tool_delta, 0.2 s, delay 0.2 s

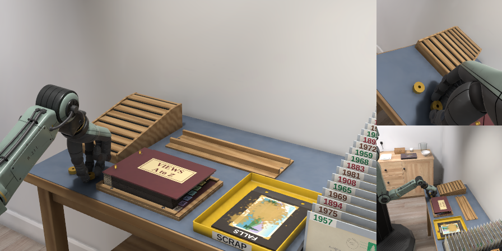R -252 647 1175, 0 100 0, 34 0 94, 14, tips 20 41 148, 31 74 149, 8 74 149, -14 50 69. Base. Camera 666, -1 41 91, 100 2 0

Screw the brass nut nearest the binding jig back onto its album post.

R500500490500500500486t501512497i499494498m500496498r500501498 B500500500
